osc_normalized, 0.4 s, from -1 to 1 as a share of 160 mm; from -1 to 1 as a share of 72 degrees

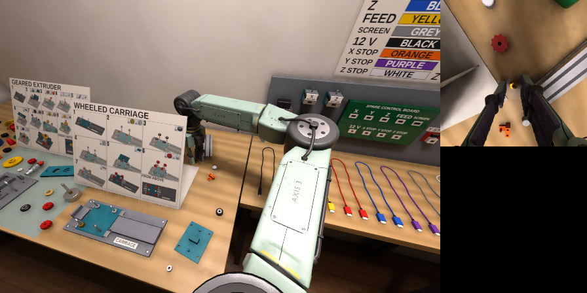R 700 240 25, 0 0 -100, 87 -49 0, 25. Base. Camera 238 21 522, 73 18 -65, 24 -97 0

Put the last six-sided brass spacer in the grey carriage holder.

[0.001, -0.001, -0.017, 0.000, 0.000, 0.000, 0.86, 0.000, 0.000, 0.000]
